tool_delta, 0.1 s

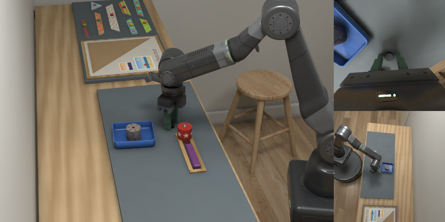R 28 1018 1517, 0 100 1, 46 -1 89, 38. Camera 1047, 1 54 84, 100 -1 0

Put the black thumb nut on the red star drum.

R500500500500500500462
